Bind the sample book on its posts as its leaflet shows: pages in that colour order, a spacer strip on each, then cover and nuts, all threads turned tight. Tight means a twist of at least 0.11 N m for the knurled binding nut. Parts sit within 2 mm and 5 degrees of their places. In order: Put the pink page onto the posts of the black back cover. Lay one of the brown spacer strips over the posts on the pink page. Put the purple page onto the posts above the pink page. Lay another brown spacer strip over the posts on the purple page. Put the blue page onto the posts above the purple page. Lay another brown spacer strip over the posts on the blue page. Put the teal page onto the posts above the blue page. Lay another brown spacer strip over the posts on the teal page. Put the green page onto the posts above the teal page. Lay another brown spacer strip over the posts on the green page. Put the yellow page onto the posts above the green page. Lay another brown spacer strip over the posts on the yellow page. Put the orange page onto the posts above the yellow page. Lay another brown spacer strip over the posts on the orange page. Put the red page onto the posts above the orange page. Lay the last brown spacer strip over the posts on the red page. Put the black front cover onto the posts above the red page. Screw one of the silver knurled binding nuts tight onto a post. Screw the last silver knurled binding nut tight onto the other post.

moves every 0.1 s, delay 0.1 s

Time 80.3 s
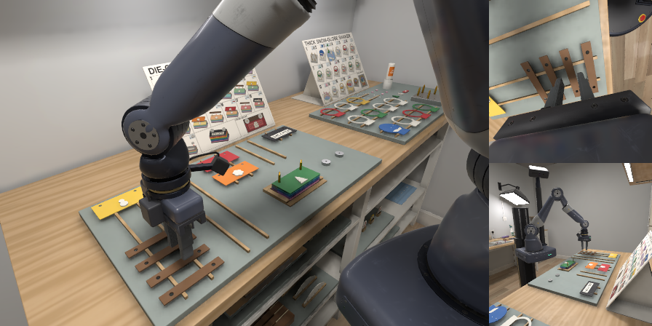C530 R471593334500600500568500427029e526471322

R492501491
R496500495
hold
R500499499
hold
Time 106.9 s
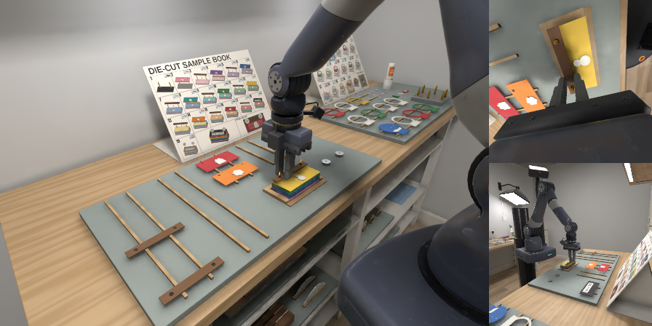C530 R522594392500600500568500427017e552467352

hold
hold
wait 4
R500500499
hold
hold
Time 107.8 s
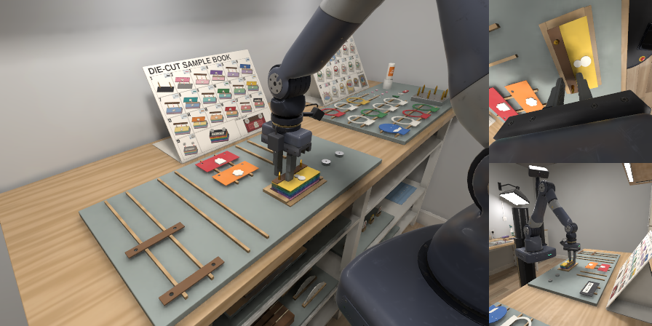C530 R522595393500600500568500427025e552467353

hold
R501495500
R501490500
R501484499
R499481500500500500540
R490484505500500500540
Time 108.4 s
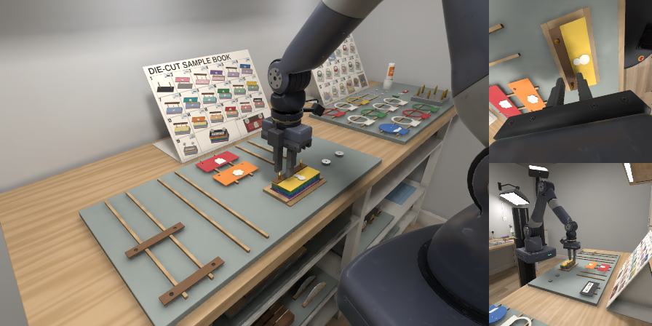C530 R522591392500600500568500427025e553465350

R479491510500500500540
R470495514
R465497516
R463502518
R464508517
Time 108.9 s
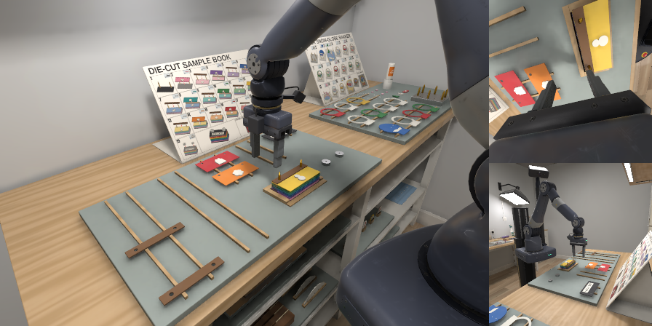C530 R512586397500600500568500427062e549468352

R468513515
R475514512
R482512509
R488509506
R494505503
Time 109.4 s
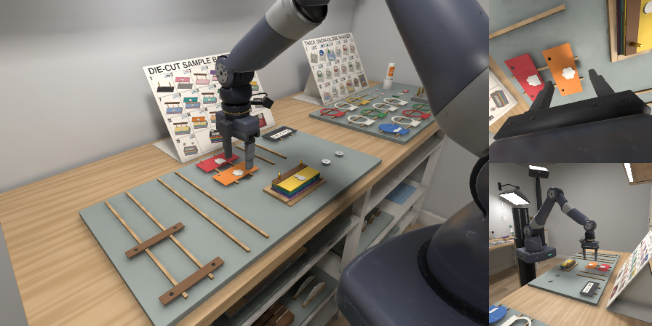C530 R495592406501600500568499427071e538479359

R497503501
hold
R500500500
hold
hold
hold
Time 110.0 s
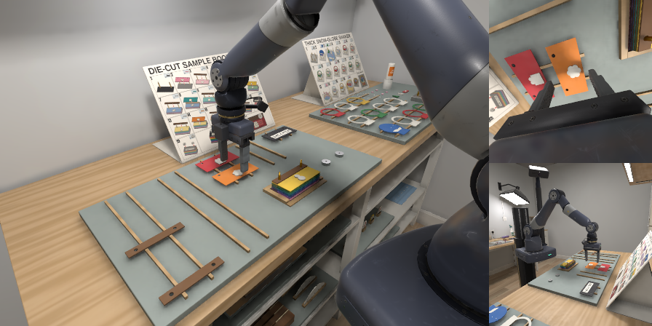C530 R491594408500600500568500427071e536481360

R503504502
R504510503500501500500
R503513502
R501512501
R501508500
R501504500
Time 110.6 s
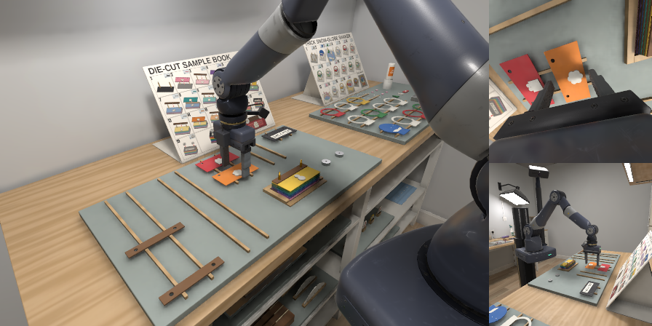C530 R492599409500600500567500426071e535484362

R501501500
hold
R501499499500500501483
hold
hold
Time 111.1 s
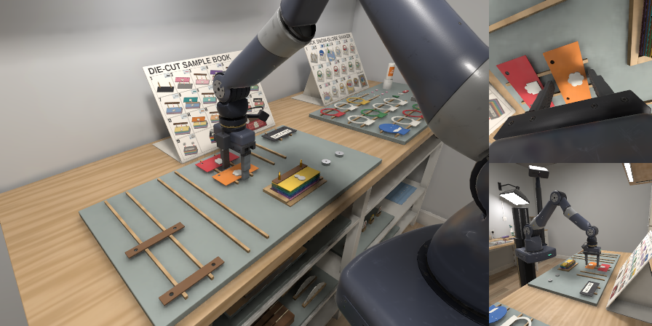C530 R492601409500600500568500426065e535484363

hold
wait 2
R502493500
R503485499
R510477496
R519473493
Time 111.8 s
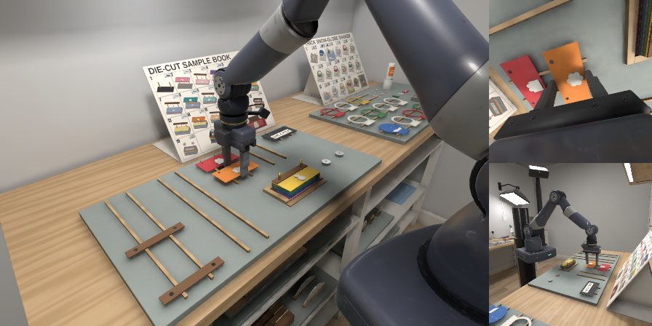C530 R493598409500600500567500426057e536483362

R531474488
R541478484
R548485481500499499500
R549493481
R545499483
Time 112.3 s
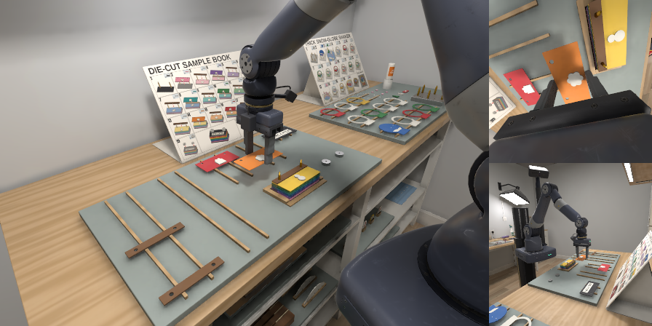C530 R510586401499600500568500427057e549469353

R539502485
R530503488
R521502492
R513502495
R507501497
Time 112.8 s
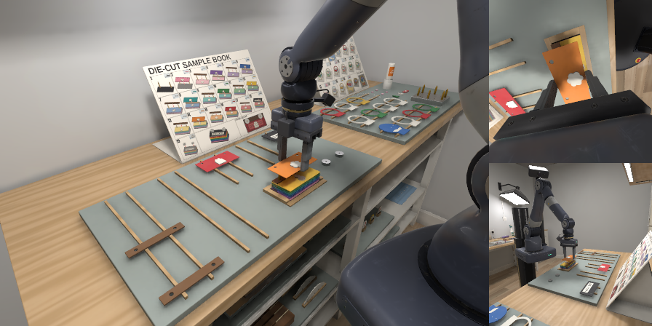C530 R529587394500600500568500427057e558463349

R504500499
hold
hold
hold
R500502500
R500504500
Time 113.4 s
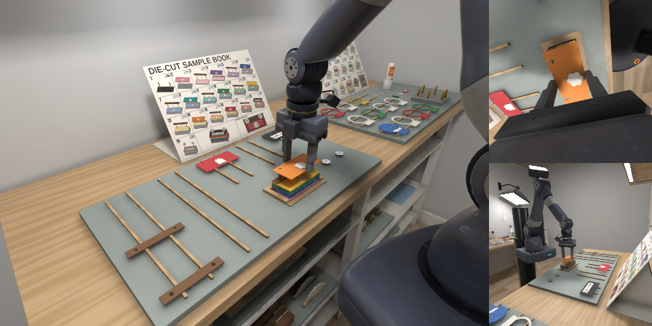C530 R531587393500600500568500427057e559462348

R500506500
R501507499
R501509499
R501510500
R501508500
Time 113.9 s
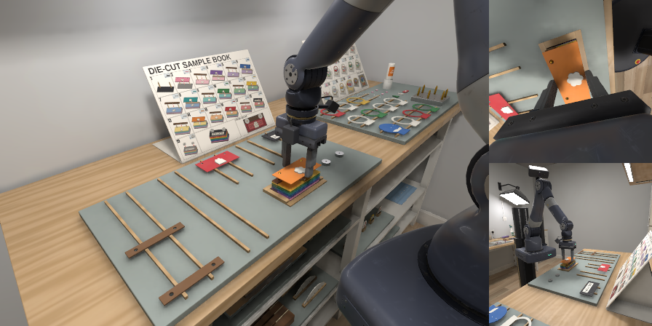C530 R530590393500600500568500427057e557464351

R501505499500500500510
R500503499
R500501500
hold
hold
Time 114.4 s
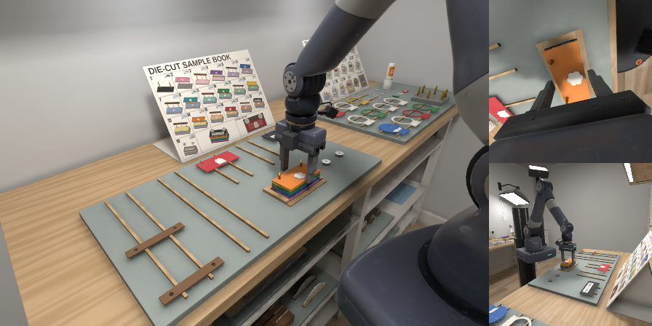C530 R530594393500600500568500427067e556465353

hold
R501495499
R501491499
R501486500
R499484498500500500462
R492486488
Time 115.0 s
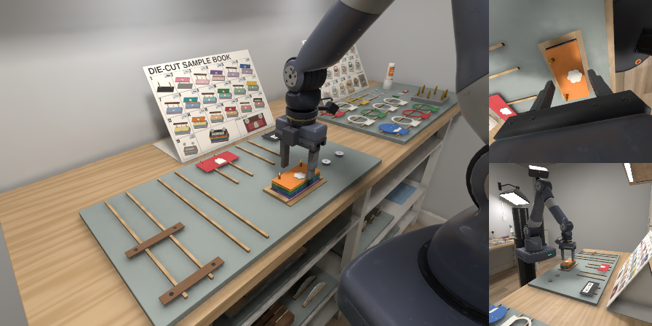C530 R530591393500600500568500427067e558464350

R483490475
R475494465
R470497460
R468500458500500501500
R469503458
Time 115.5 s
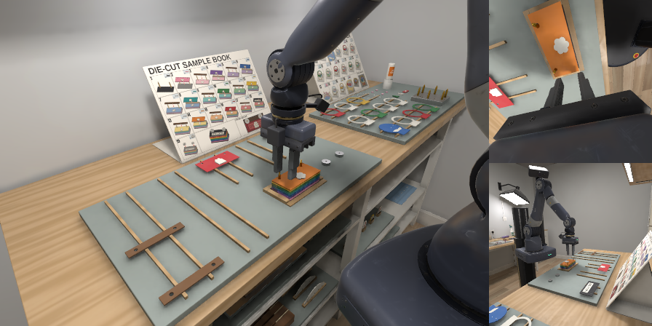C530 R521586382501600500568500427031e555460341

R469505457
R469506457
R469506457
R469506458
R469506458
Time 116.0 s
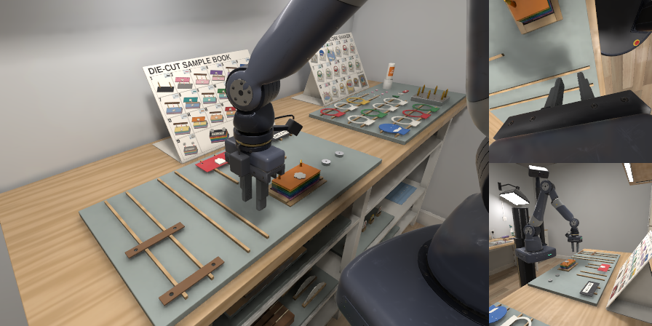C530 R502588356500600501568500427029e545461331

R469506458
R469506458
R469506459
R472506462
R476505467
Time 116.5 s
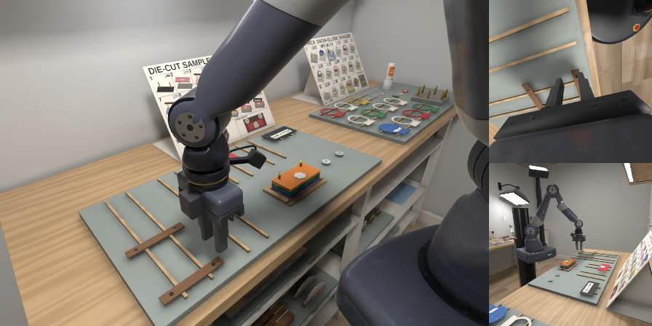C530 R484592334500600501568500427029e534466322

R482503475
R487502483
R493501490
R496500495
R499500497
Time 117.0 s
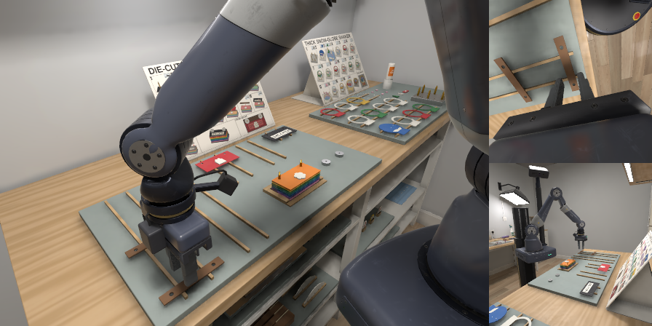C530 R474594321500600501568500427029e528469316

R500500499
hold
hold
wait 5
R498505498
R496510496500501500500
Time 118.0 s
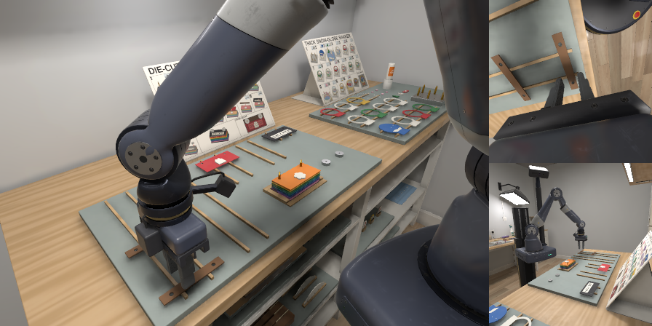C530 R473594321500600500568500427029e527470316

R497512497
R499511499
R501508500
R500504500
hold
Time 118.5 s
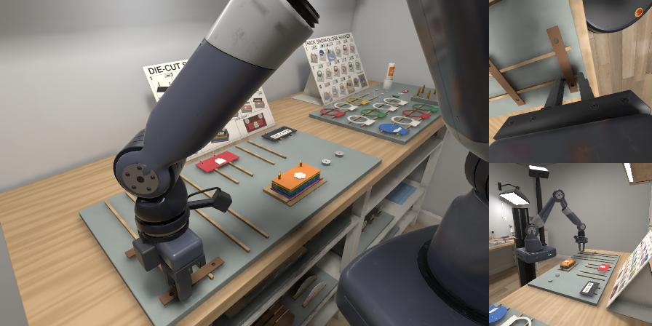C530 R472600319500600500567500426029e523473315

R501500501
R501500501500500500484
R501500500
hold
hold
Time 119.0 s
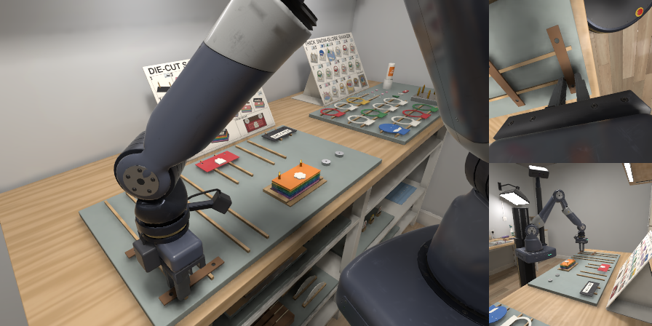C530 R472600320500600500567500426018e522474316

hold
hold
R501493501
R502485502
R507478509
R513474517
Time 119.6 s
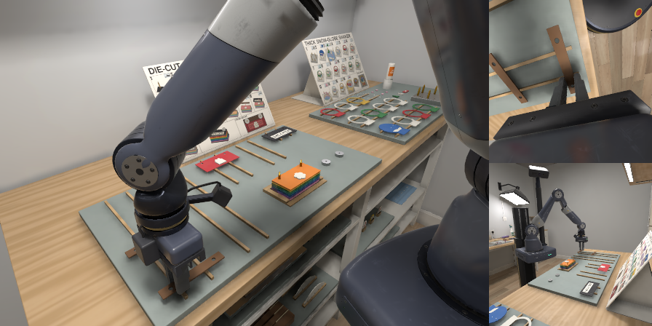C530 R472597320500600500567500426017e524472316

R519475528
R525480537
R528486543
R530492544
R530496544
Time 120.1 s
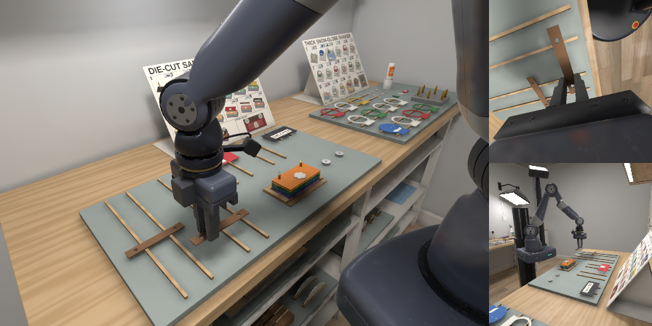C530 R483586336500600500567500426017e537464322

R530499544
R530500544
R530500545
R530499545
R530499544501499500500
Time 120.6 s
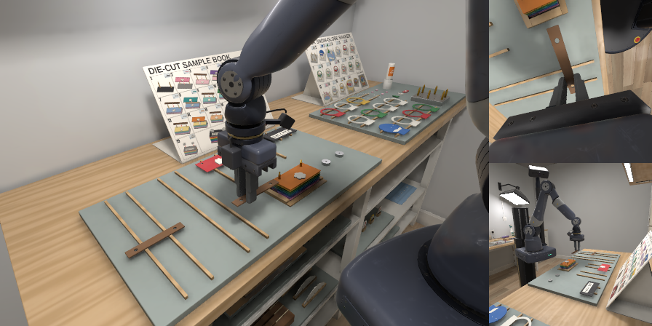C530 R500585360500600500567500426017e546461332

R530500544
R530500544
R527501540
R524503534
R518503526
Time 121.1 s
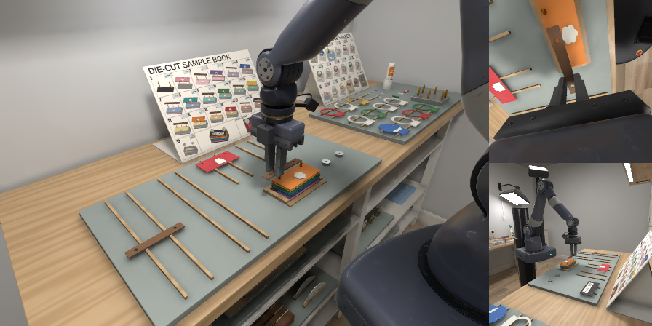C530 R517586385499600500568500427017e553462343

R513503518
R508502511
R504501506
hold
R501499500
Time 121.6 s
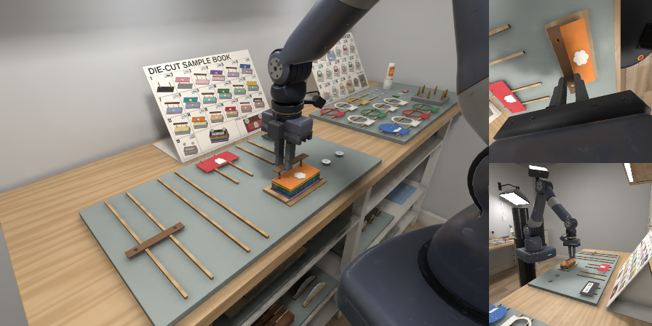C530 R522587392500600500568501427017e555464348

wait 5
R500500499
hold
hold
hold
R501502500
R501504500
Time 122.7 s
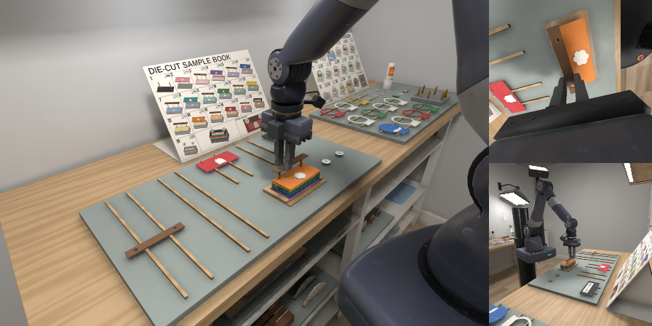C530 R522587392500600500568500427017e555464348

R501506500
R501507499
R501508499500500500500
R501509500
R501507500
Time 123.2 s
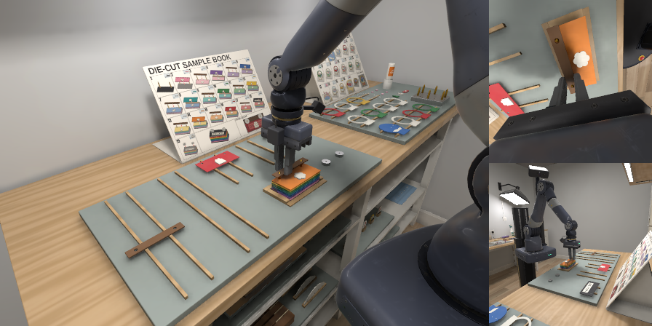C530 R522591392500600500568500427017e553465350

R501504500500500500510
R501502500500500500508
hold
hold
hold
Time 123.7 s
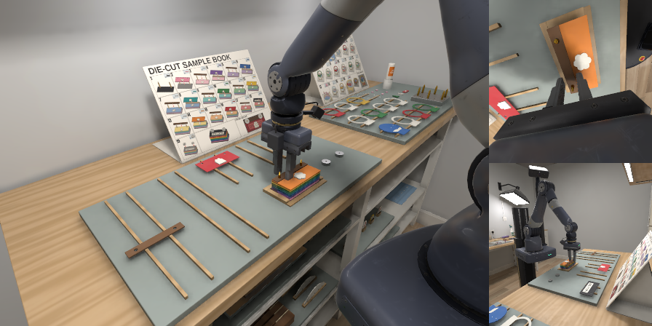C530 R522593392500600500568500427025e552466352

hold
R500496499
R500492499
R501487500
R499484502500500500540
R489486508500500500540
R477490516500500500540
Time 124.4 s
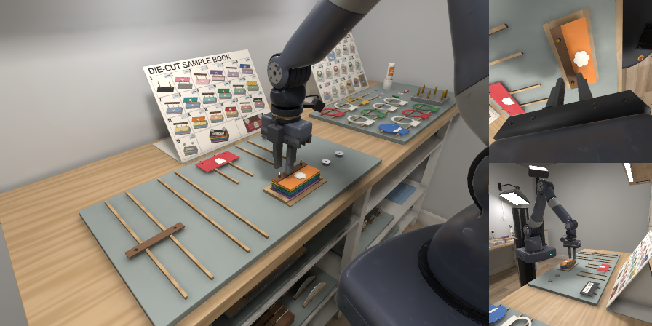C530 R522588393500600500568500427030e554464349

R467495523
R461499527
R458503529
R459507529
R460510528
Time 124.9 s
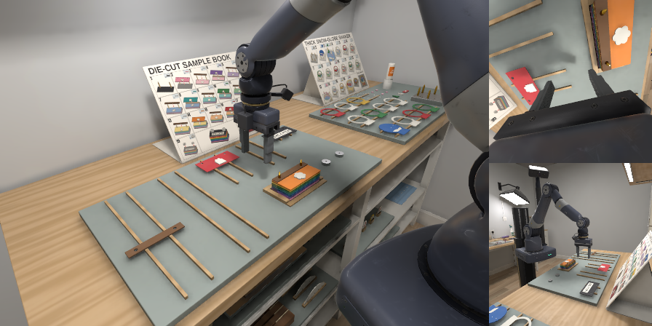C530 R504586406500600500568500427070e545473356

R460512528
R465511525
R469510521
R476507516
R484504511
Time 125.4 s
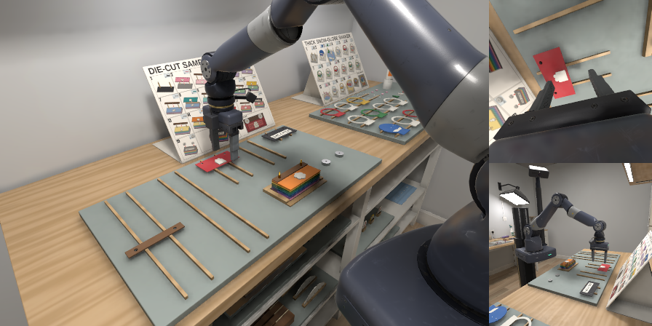C530 R483593420501600500568499427070e532490367

R491502507
R496501504
R499500502
hold
hold
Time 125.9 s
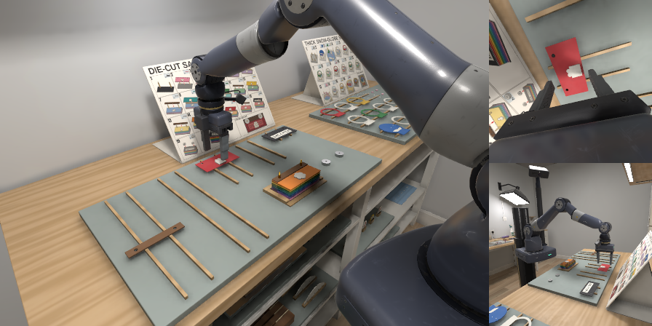C530 R478595424500600500568500427070e529497369

hold
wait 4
R504504501
R505509502500501500500
R504512502
R502511501
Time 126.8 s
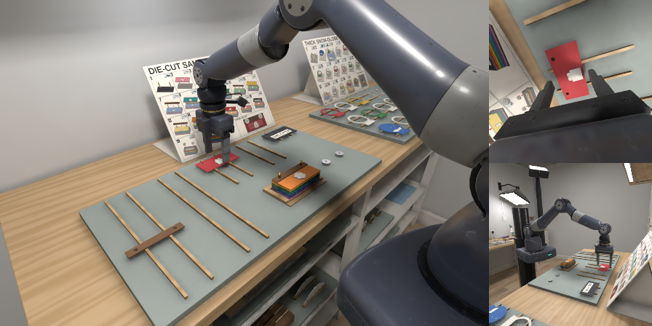C530 R479597425500600500568500426070e529497370

R502508499
R501504499
hold
hold
R501499500500500500484
hold
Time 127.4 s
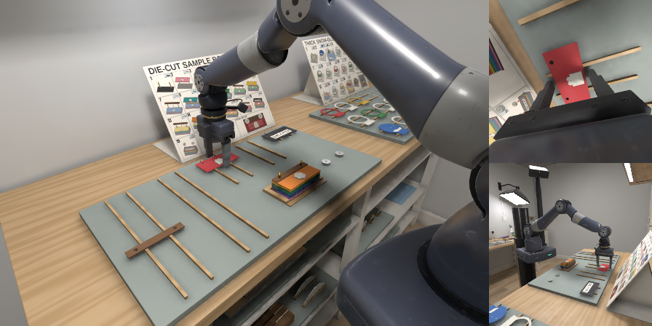C530 R479601425500600500567500426070e528499371

hold
hold
hold
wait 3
R501493499
R503485498
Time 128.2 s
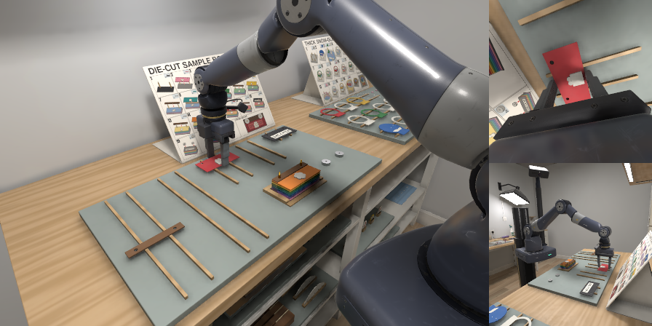C530 R479601425500600500567499426057e528500371

R509478495
R517475491
R527475484
R536478479
R541484476
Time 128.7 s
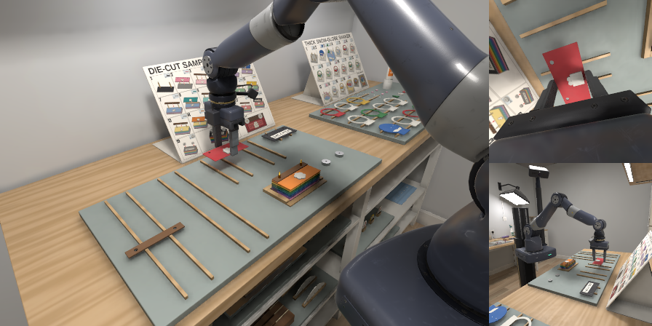C530 R488589420500600500567500426057e534488366

R543490475
R544495474
R545498474
R544499474
R543500475
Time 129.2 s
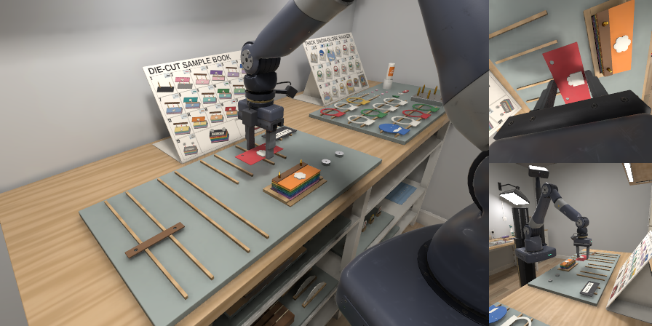C530 R511585406500600500567500426057e548471356

R540501477
R535502480
R526503484
R518503489500500500500
R511502494
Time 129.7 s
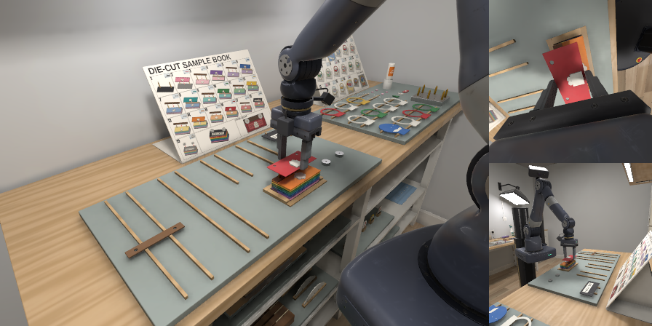C530 R528586395500600500567500426057e558463349

R507500497
hold
hold
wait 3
R500500499
hold
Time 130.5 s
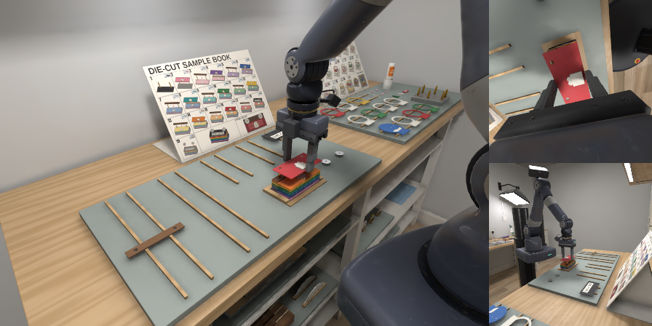C530 R531587393500600500567500426057e559462348

hold
hold
R501502500
R501504500
R501505500
R500505500
